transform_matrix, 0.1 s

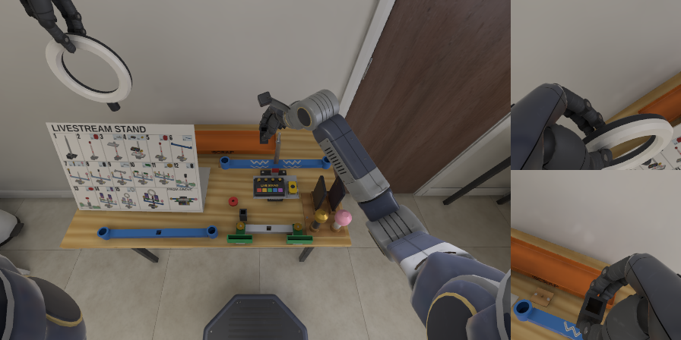R 589 -27 305, 0 41 -91, 100 1 0, 21, tips 15 29 124, 23 64 125, 6 64 125, -10 42 56, -22 42 51. L 577 363 577, 0 0 -100, -100 -1 0, 16, tips 15 -30 125, 23 -61 126, 6 -61 125, -10 -43 56, -22 -42 51. Base. Head 0 55. Camera 107 1 804, 57 0 -82, 0 -100 0
right matrix: -0.006 1.000 -0.001 0.589 0.914 0.006 0.407 -0.027 0.407 0.002 -0.914 0.305; gripper: 0.021; thumb: 0.015 0.029 0.124; index: 0.023 0.064 0.125; middle: 0.006 0.064 0.125; ring: -0.010 0.042 0.056; little: -0.022 0.042 0.051
left matrix: 0.009 -1.000 0.000 0.577 -1.000 -0.009 0.001 0.363 -0.001 0.000 -1.000 0.577; gripper: 0.016; thumb: 0.015 -0.030 0.125; index: 0.023 -0.061 0.126; middle: 0.006 -0.061 0.125; ring: -0.010 -0.043 0.056; little: -0.022 -0.042 0.051
base: 0.000 0.000 0.000
head: -0.001 0.963

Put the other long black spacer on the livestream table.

right matrix: -0.008 1.000 0.001 0.572 0.913 0.007 0.408 0.008 0.408 0.004 -0.913 0.266; gripper: 0.006; thumb: 0.017 0.051 0.116; index: 0.022 0.054 0.121; middle: 0.005 0.054 0.120; ring: -0.010 0.042 0.057
left matrix: 0.009 -1.000 0.000 0.577 -1.000 -0.009 0.001 0.363 -0.001 0.000 -1.000 0.578; gripper: 0.001; thumb: 0.019 -0.058 0.113; index: 0.021 -0.043 0.119; middle: 0.005 -0.051 0.120; little: -0.021 -0.042 0.051
